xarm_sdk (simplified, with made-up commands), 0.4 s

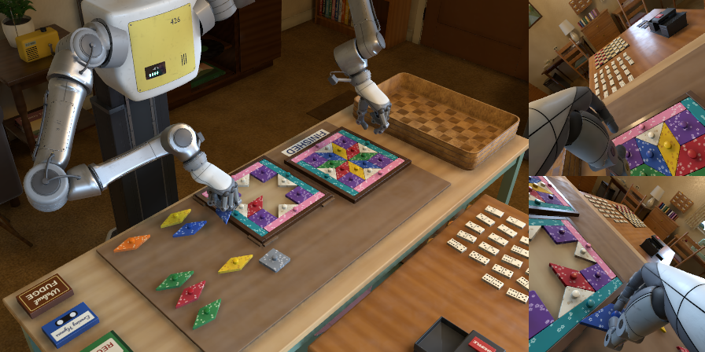R 512 -131 67, 2 0 -100, 94 33 2, 2, tips 18 38 122, 19 63 123, 7 48 73, -11 44 66. L 616 369 142, 0 0 -100, -100 -9 0, 11, tips 17 -32 122, 18 -70 124, 7 -47 80, -11 -44 71. Base. Camera 1460 -905 1092, -57 56 -60, 70 71 0
right.set_servo_cartesian([512.1, -130.8, 67.3, 178.9, 0.3, 109.3])
right.set_gripper_position(13)
right.move_thumb(17.6, 37.7, 122.1)
right.move_index(18.7, 63.4, 123.3)
right.move_middle(7.2, 47.6, 73.4)
right.move_ring(-10.8, 44.0, 66.2)
left.set_servo_cartesian([616.3, 368.7, 141.7, -179.9, -0.3, -85.1])
left.set_gripper_position(87)
left.move_thumb(16.6, -31.8, 122.4)
left.move_index(17.9, -70.0, 124.0)
left.move_middle(6.9, -47.1, 79.9)
left.move_ring(-11.1, -43.7, 70.9)
base.move(0.0, 0.0, 0.0)

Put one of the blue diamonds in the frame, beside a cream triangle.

right.set_servo_cartesian([492.9, -85.8, 67.4, 179.0, 0.1, 127.2])
right.set_gripper_position(0)
right.move_thumb(17.4, 40.6, 121.4)
right.move_index(18.7, 61.7, 122.5)
right.move_middle(7.1, 47.5, 74.2)
right.move_ring(-10.8, 44.0, 66.7)
left.set_servo_cartesian([616.3, 368.6, 141.7, -180.0, -0.2, -85.1])
left.set_gripper_position(91)
left.move_thumb(16.9, -31.9, 122.4)
left.move_index(17.9, -69.6, 123.9)
left.move_middle(6.9, -47.4, 79.6)
left.move_ring(-11.0, -43.9, 70.5)
base.move(0.0, -0.1, 0.0)
